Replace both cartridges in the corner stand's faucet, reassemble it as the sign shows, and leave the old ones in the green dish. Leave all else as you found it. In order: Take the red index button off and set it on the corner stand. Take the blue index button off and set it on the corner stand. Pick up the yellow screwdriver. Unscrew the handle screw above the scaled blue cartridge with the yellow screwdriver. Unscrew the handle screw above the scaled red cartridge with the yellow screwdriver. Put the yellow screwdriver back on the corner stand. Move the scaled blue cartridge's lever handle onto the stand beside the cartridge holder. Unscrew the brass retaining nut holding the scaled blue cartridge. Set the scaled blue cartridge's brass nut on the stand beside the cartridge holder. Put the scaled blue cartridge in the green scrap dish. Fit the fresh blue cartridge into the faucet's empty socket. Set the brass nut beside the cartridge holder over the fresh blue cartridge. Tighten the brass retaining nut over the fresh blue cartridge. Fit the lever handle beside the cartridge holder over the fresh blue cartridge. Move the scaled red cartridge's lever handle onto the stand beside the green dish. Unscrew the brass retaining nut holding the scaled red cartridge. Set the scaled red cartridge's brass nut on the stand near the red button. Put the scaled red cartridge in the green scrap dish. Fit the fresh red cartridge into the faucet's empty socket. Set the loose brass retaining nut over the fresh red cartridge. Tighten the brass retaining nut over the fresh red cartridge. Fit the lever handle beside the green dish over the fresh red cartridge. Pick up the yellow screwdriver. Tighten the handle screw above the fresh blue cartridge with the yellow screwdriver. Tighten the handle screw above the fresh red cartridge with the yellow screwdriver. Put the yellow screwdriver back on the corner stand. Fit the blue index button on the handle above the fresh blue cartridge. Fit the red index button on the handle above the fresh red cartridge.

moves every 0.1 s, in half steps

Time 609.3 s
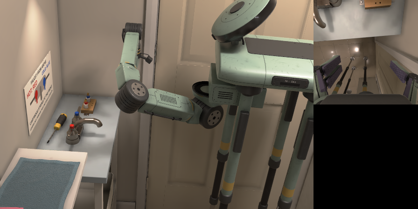C529 R484694640500600500510500599120e488663554

hold
R500494500
R500482500e500482500
R500466500e500464500
R500454500e500454500
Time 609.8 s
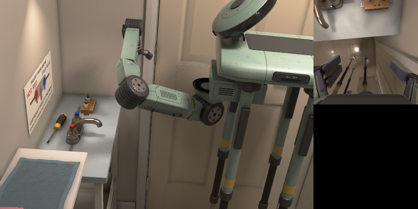C529 R484688640500600500510500599120e488659555

R500448500e501452502
R500452500e501456502
R500460500e500462500
R500464500e500464500
R500468500e499466498
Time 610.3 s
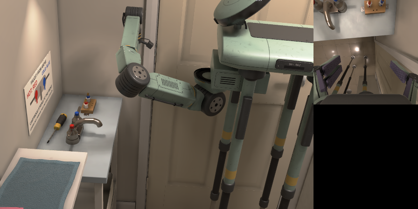C529 R484676640500600500510500599120e488647555

R500484500e497476497
hold
R500500500
hold
hold
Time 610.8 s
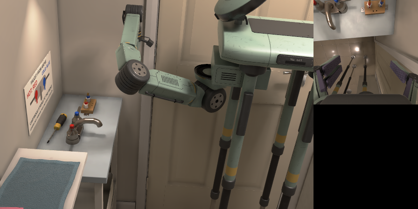C529 R484675640500600500510500599120e488644554

R462500464500498500500e517502470
R425500427500496500500e537498442
R412500412500494500500e537504439
R413504416500494500500e541494447
R414514418500496500500e535498457
